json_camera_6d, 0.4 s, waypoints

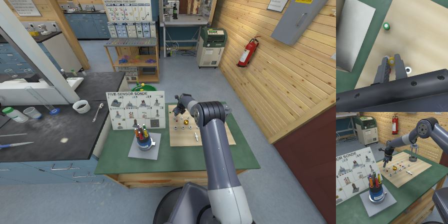R 72 18 937, -21 46 86, 72 -52 45, 14. Base. Head 33 49. Camera 774, 0 -66 -75
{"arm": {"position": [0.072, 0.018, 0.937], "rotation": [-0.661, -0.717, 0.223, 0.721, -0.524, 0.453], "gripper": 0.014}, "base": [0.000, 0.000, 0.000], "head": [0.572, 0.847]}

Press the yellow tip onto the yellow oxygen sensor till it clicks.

{"arm": {"position": [0.107, 0.073, 0.805], "rotation": [-0.754, -0.637, 0.158, 0.611, -0.594, 0.523], "gripper": 0.000}, "base": [0.000, 0.000, 0.000], "head": [0.570, 0.847]}
